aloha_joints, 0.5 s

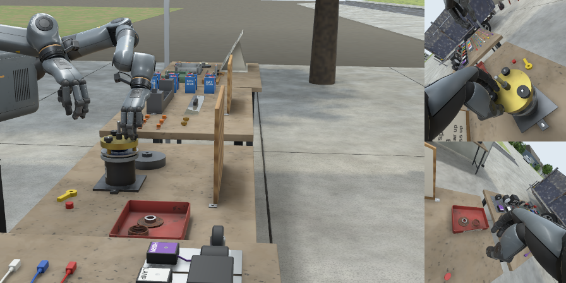R joints 127 84 -116 117 81 -67 79, 606 -265 291, 1 1 -100, 93 -37 0, 33, tips 17 22 123, 26 71 124, 6 71 124, -13 40 67. L joints 99 61 -92 104 118 -41 -20, 581 29 165, 2 0 -100, -29 96 -1, 36, tips 17 -23 123, 26 -72 125, 6 -78 126, -13 -40 67. Torso joints 542. Base. Camera 1491 -1341 591, -41 87 -27, 91 42 1
[1.735, 1.069, -1.609, 1.821, 2.053, -0.721, -0.347, 0.37, 0.017, -0.023, 0.123, 0.026, -0.072, 0.125, 0.006, -0.078, 0.126, -0.013, -0.040, 0.067, 2.208, 1.470, -2.019, 2.038, 1.407, -1.173, 1.374, 0.35, 0.017, 0.022, 0.123, 0.026, 0.071, 0.124, 0.006, 0.071, 0.124, -0.013, 0.040, 0.067, 0.542, 0.000, 0.000, 0.000]

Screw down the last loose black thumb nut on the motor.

[1.980, 1.001, -1.938, 1.896, 1.764, -0.488, 0.320, 0.33, 0.016, -0.023, 0.123, 0.026, -0.071, 0.124, 0.006, -0.070, 0.125, -0.013, -0.040, 0.066, 2.211, 1.472, -2.018, 2.040, 1.407, -1.176, 1.374, 0.34, 0.017, 0.022, 0.123, 0.026, 0.071, 0.124, 0.006, 0.071, 0.125, -0.013, 0.040, 0.067, 0.542, 0.000, 0.000, 0.001]
